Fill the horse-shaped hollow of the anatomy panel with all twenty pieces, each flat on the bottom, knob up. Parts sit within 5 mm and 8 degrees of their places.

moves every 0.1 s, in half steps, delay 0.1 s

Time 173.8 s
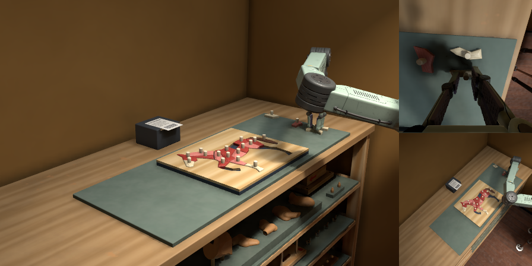C520 R610643668501600500579499439024e586591582

R500500500
hold
hold
hold
hold
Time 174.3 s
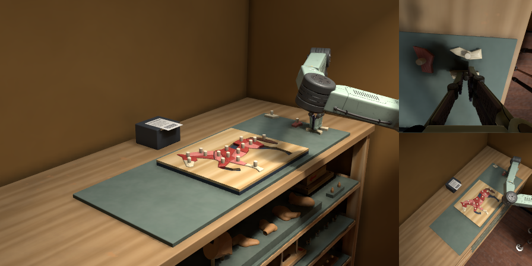C520 R610644668501600500579499439009e586591582

R500498500
R500486500
R500472500
R498454499
R497446497500502500500
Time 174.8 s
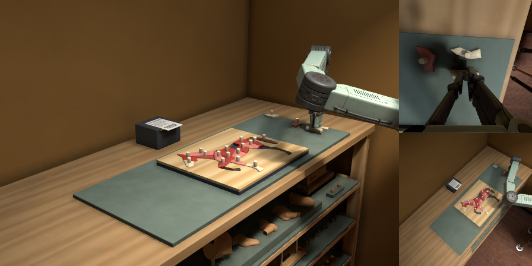C520 R610641668501600500579499439009e586589582

R491448487
R482464471500502500500
R465482450500504500500
R453494429500506500500
R440500410498508499500
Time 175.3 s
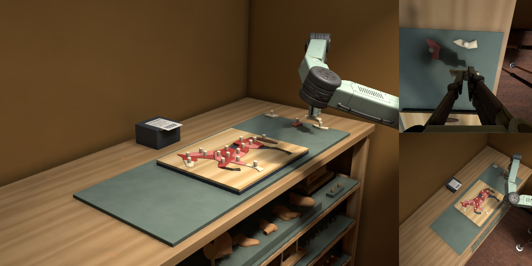C520 R606630662501600501578500437009e588586575

R432500400498508499500e525500393
R429502392498510499500e532502389
R426500387500510500500e542498391
R427500392500510500500e546492403
R428500394498508501500e545500415
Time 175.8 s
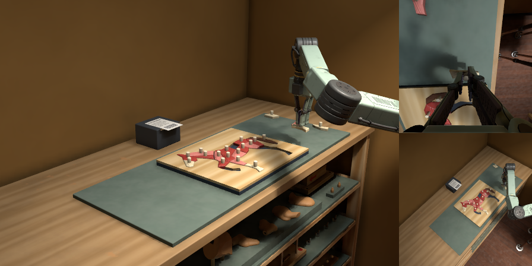C520 R588630636501600501572500431009e594588547

R438502408498508501500e536508436
R448504423498508499500e539488449
R464504447e529484467
R478504468499502502500e517494480
R488508486
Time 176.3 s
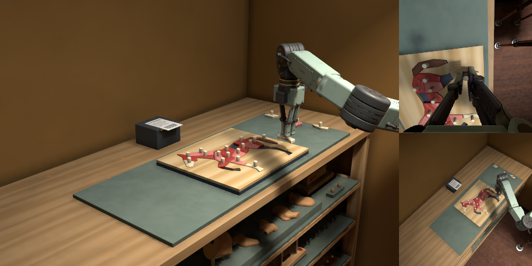C520 R573630613501600500568499426009e605587530

R495508494
R500508500
hold
R500502500
hold
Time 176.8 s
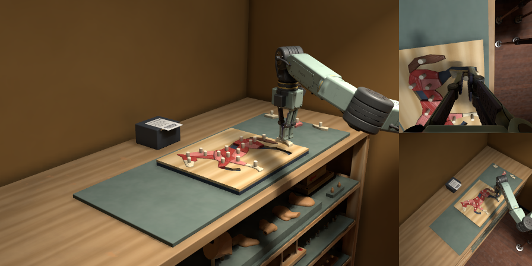C520 R572632611500600500567500426009e606588529

R500500500
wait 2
R500502500500496500500
R500506500500492500500
R498510499500492500500
R498514499500494500500
R500520500
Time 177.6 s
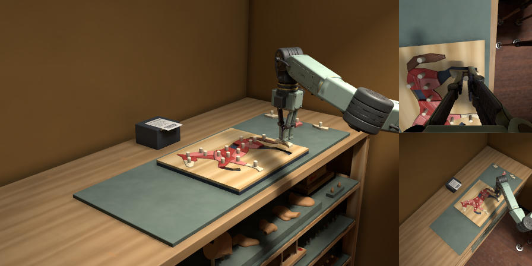C520 R572634611500600500570500429009e606588529

R502524501
R500522500
R500520500
R501516498
R501510498
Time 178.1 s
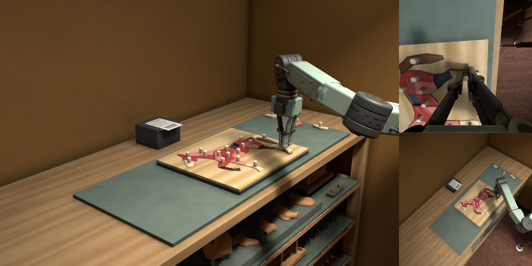C520 R572639611500600500571500430009e605590528

R500506500500502500500
R500506500
hold
hold
R500504500500500500512
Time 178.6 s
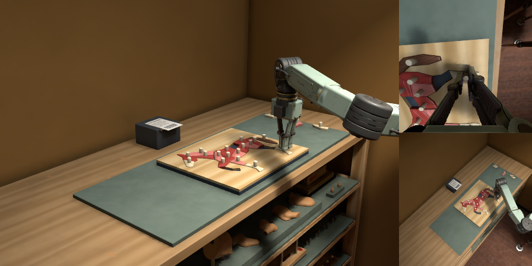C520 R572641611500600500571500429009e605591528

hold
R500502500
hold
hold
hold
R500494500
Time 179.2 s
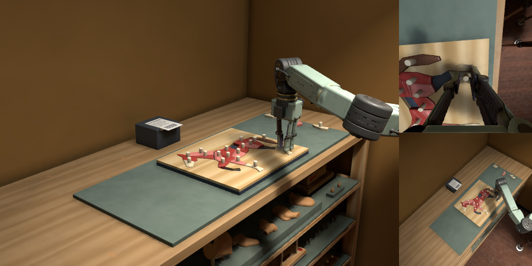C520 R572641611500600500571500429021e605591528

R500486500
R500474500
R500464500
R502462507500502500505
R505468518500504500500
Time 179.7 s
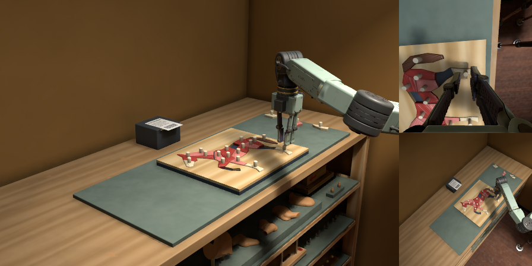C520 R572635611500600500571500429021e606589528

R514480538500506500500
R521492561500512500500
R529498589500518500500
R537500612500522500500
R544500629500524500500
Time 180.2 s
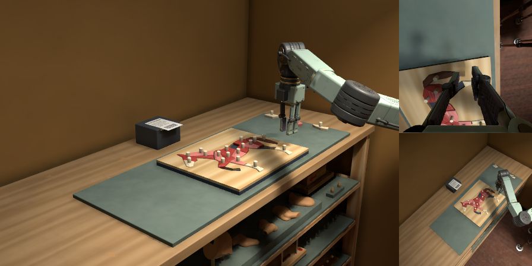C520 R577631627500600500562500422026e600586538

R546500629500524500500
R545500631500526500500
R546500636502526501500
R544500631502526501500
R544498629502526499500
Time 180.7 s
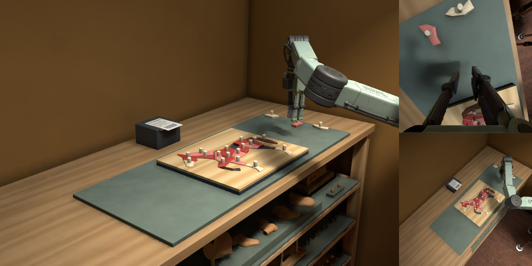C520 R589631662500600499543499410026e590583569

R538502614502522501500
R531506595502518501500
R522512565502512501500
R513520540502508501500
R505524518502504501500
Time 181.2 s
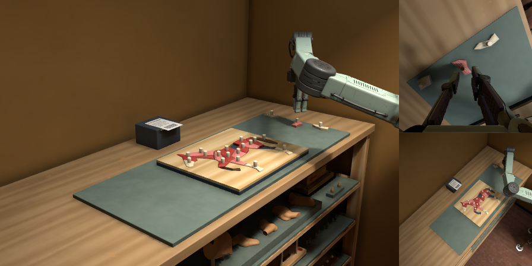C520 R598633687501600499527499404026e589584597

R500520506
R499514502
hold
hold
hold
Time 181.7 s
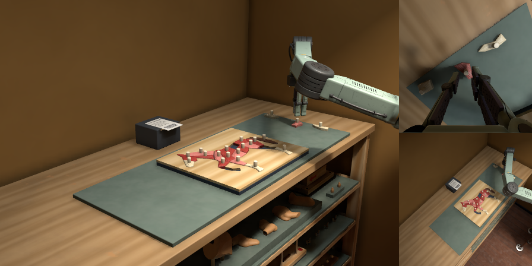C520 R598637688501600500526500403026e589586599

R499504498
R499512498
R500520500
R500524500
R500522500
R500520500
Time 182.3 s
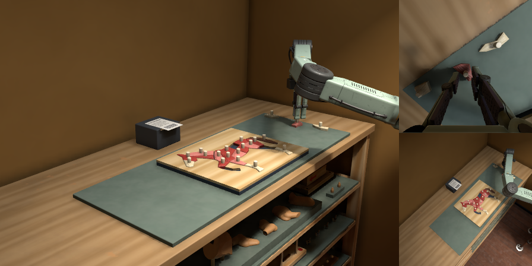C520 R598640688501600500526500403026e588587599

R500514500
R500510500500500500474
hold
hold
hold
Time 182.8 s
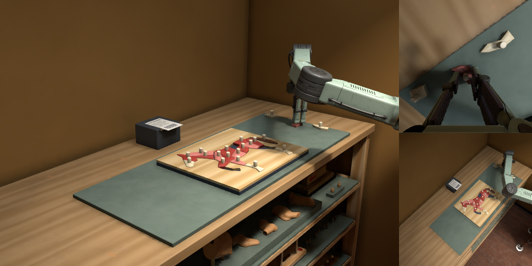C520 R598644688501600500526500403021e588589599

hold
hold
hold
hold
R500498500
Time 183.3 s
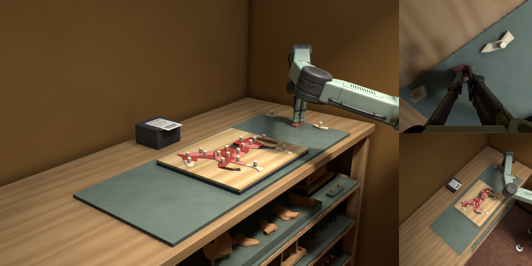C520 R598644688501600500526500403009e588589599

R500486500
R500470500
R500454500
R499446498500498500500
R491450487500488500500
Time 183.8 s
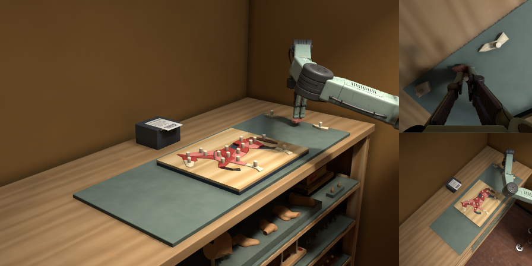C520 R598638688501600500526500403009e589586599

R484464472500476500500
R472482449500460500500
R460494427500442500500
R449500409498426499500e504480407
R441500398498416499500e508482398
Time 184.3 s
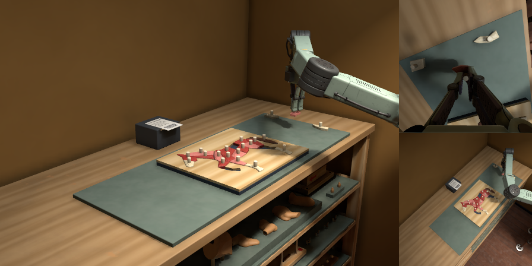C520 R592630678500600501553500415009e589581588

R436500388498410499500e505506395
R436500388498410499500e510510399
R437502386498406499500
R439500387498406499500
R438500389498410499500
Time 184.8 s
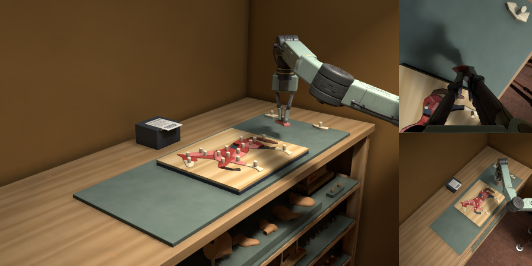C520 R576630649501600501598499480009e593580561

R440500396498416499500e525512426
R445500406498422501500e519522437
R457502422499436502500e521510452
R469504444498454501500
R481506467498472499500
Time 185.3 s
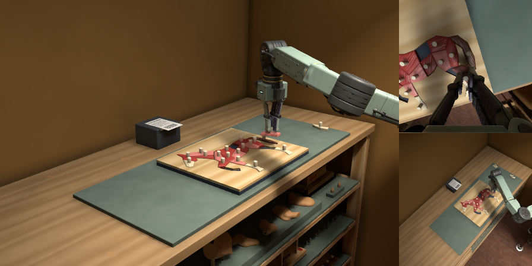C520 R561630623501600501586499552009e600581542

R490508484500486500500
R495508494
R500506500
hold
R500502500
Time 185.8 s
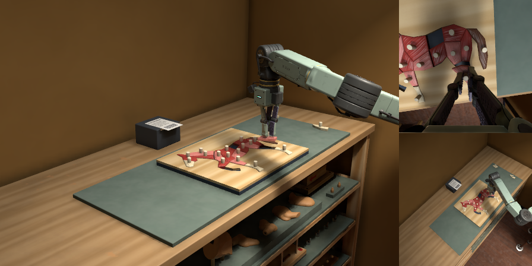C520 R558632618501600501578499563009e601581539

R500502500
hold
hold
R500502500500494500500
R500506500500490500500
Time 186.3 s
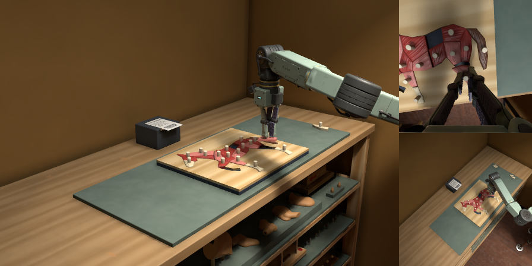C520 R558633618500600500578499563009e601581539

R500510500500492500500
R498514499500494500500
R498520499
R500524500
R500522500
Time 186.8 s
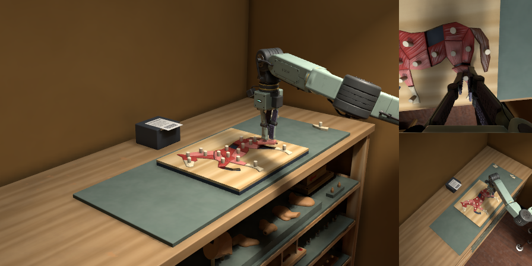C520 R558636618501600500574499567009e601582539

R500520500
R500514500
R500510500
R500506500
R500506500
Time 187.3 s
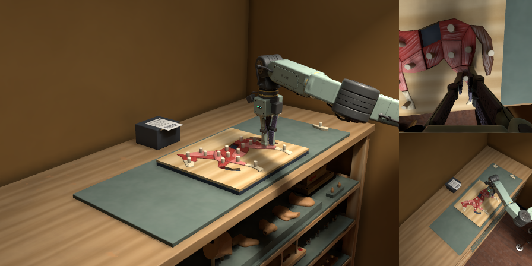C520 R558640618501600501574499567009e601584538

hold
hold
R500504500498500499512
hold
hold
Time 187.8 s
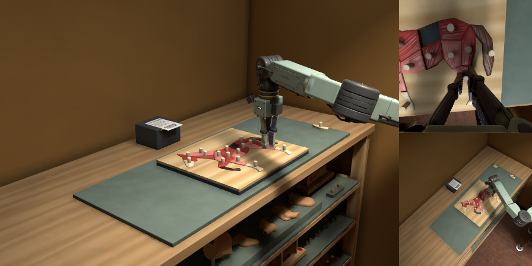C520 R558641618500600500574500567010e600584538

hold
hold
hold
R500494500
R500484500
R500472500
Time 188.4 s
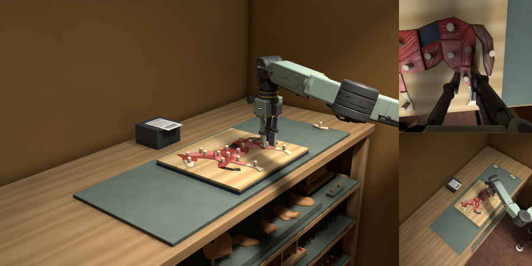C520 R558641618501600500574500567021e600584539

R500464500
R505464506500500500505
R513468512500504500500
R529480528500508500500
R547492546500514500500
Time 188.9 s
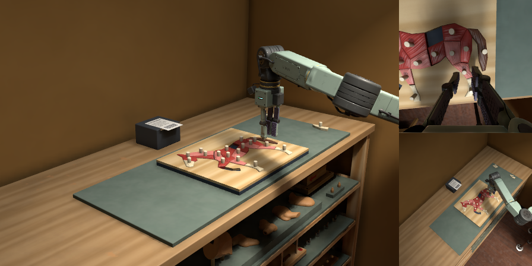C520 R559632619500600500575500567026e601580540

R565498566500520500500
R585500585500526500500
R596500595501528498500e463520560
R603500601501530498500e458524575
R604500603501530498500
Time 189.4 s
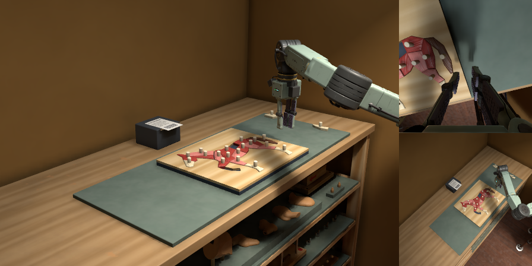C520 R578631637500600500586500551026e597579550

R603500601500530500500
R603498601502530501500
R598500597502530499500
R586502587502526499500
R571506570500520500500e490522587
